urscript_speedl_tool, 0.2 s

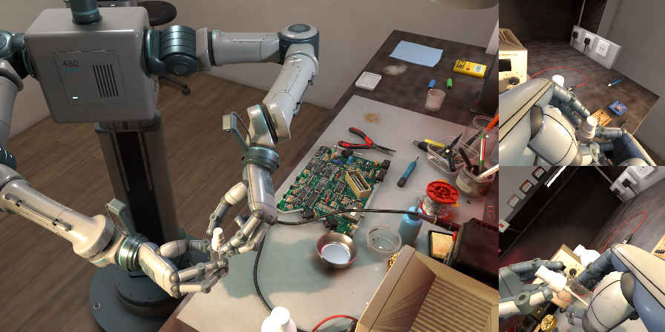R -54 586 447, 96 0 28, 28 1 -96, 25, tips 14 27 122, 24 66 123, 6 68 122, -8 28 65, -17 31 57. L -45 541 452, -68 60 -42, -55 -3 84, 33, tips 15 -23 122, 24 -72 123, 6 -71 122, -9 -31 78, -18 -32 70. Camera 694, 0 65 76, 100 0 0

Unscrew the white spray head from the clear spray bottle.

speedl(in_tool([0.000, 0.000, 0.000, 0.00, 0.00, 0.00]), a=5) # right
rq_move(230) # right
set_thumb([0.008, 0.043, -0.032]) # right
set_index([-0.004, -0.028, -0.010]) # right
set_middle([-0.001, -0.024, -0.010]) # right
set_ring([0.000, 0.000, 0.000]) # right
set_little([0.000, 0.000, 0.000]) # right
speedl(in_tool([-0.001, 0.009, -0.001, 0.11, -0.01, 0.15]), a=5) # left
rq_move(187) # left
set_thumb([0.000, -0.012, 0.000]) # left
set_index([0.000, 0.008, 0.000]) # left
set_middle([0.000, 0.010, 0.000]) # left
set_ring([0.000, 0.000, 0.000]) # left
set_little([0.000, 0.000, 0.000]) # left
